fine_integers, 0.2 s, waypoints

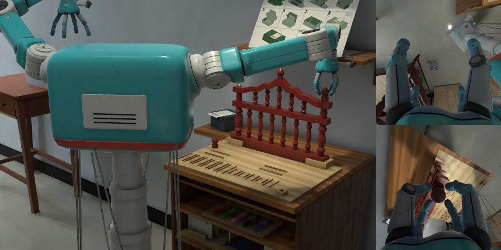R 363 -672 307, 0 0 -100, -57 82 0, 40, tips 0 -27 124, 27 0 123, 0 27 124, -26 0 123. L 439 312 505, 0 0 -100, 0 -100 0, 126, tips 0 73 123, 73 0 123, 0 -73 123, -73 0 123. Base. Camera -1501 -368 746, 95 11 -30, 11 -99 -1
36349,-67166,30732,9453,-29933,-1,4040,0,-2676,12367,2665,0,12330,0,2705,12386,-2636,0,12343,43912,31183,50468,31401,-11,-36,12610,0,7268,12314,7277,0,12309,0,-7278,12309,-7278,0,12309,0,0,0

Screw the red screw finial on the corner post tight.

36339,-67218,30802,7251,-30526,-10,1321,0,-1680,12273,1793,0,12240,0,1621,12304,-1713,0,12257,43950,31162,50488,31419,-11,-4,12610,0,7273,12311,7281,0,12308,0,-7279,12308,-7280,0,12308,0,-9,-5
